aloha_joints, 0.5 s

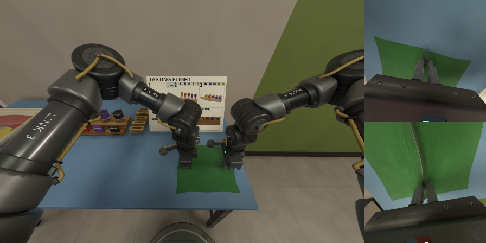R joints 108 26 -119 131 -64 -1 -79, 396 -191 833, 0 0 -100, 100 0 0, 10. L joints 107 -5 -113 110 -61 8 114, 399 -11 833, 0 0 -100, 100 0 0, 11. Torso joints 643. Base. Head 0 43. Camera 132 0 1344, 73 0 -68, 0 -100 0
[1.868, -0.096, -1.980, 1.922, -1.067, 0.135, 1.986, 0.10, 1.884, 0.447, -2.079, 2.292, -1.113, -0.018, -1.371, 0.09, 0.643, 0.000, 0.000, 0.000, 0.001, 0.750]

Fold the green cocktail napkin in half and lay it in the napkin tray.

[1.863, -0.095, -1.984, 1.923, -1.066, 0.127, 1.985, 0.04, 1.880, 0.446, -2.081, 2.288, -1.112, -0.022, -1.374, 0.00, 0.642, 0.000, 0.000, 0.000, -0.002, 0.750]
